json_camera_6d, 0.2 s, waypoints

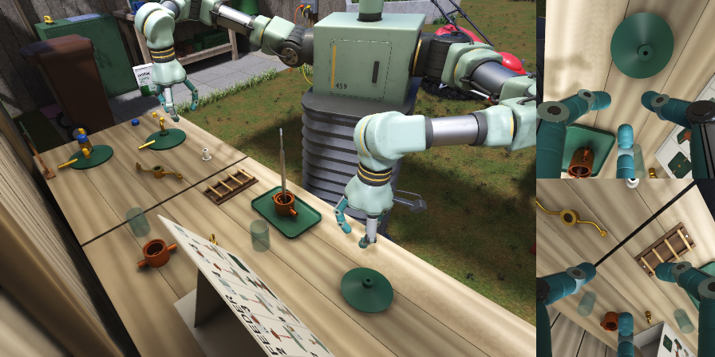R -266 -202 932, 7 79 61, 88 24 -41, 69, tips 0 -43 146, 37 21 146, -37 21 146. L 199 117 679, 2 80 60, 0 60 -80, 37, tips 0 27 146, 23 -13 146, -23 -14 146. Base. Camera 663, -7 -79 -61
{"right": {"position": [-0.266, -0.202, 0.932], "rotation": [0.468, -0.569, 0.676, 0.881, 0.237, -0.410], "gripper": 0.069, "thumb": [0.000, -0.043, 0.146], "index": [0.037, 0.021, 0.146], "middle": [-0.037, 0.021, 0.146]}, "left": {"position": [0.199, 0.117, 0.679], "rotation": [1.000, -0.014, -0.007, 0.003, 0.600, -0.800], "gripper": 0.037, "thumb": [0.000, 0.027, 0.146], "index": [0.023, -0.013, 0.146], "middle": [-0.023, -0.014, 0.146]}, "base": [0.000, 0.000, 0.000]}

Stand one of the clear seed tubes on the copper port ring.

{"right": {"position": [-0.266, -0.202, 0.932], "rotation": [0.468, -0.568, 0.676, 0.881, 0.237, -0.410], "gripper": 0.070, "thumb": [0.000, -0.043, 0.146], "index": [0.037, 0.021, 0.147], "middle": [-0.037, 0.021, 0.146]}, "left": {"position": [0.214, 0.133, 0.633], "rotation": [0.991, -0.128, 0.038, 0.109, 0.605, -0.789], "gripper": 0.039, "thumb": [0.000, 0.027, 0.146], "index": [0.024, -0.014, 0.146], "middle": [-0.024, -0.014, 0.146]}, "base": [0.000, 0.000, 0.000]}
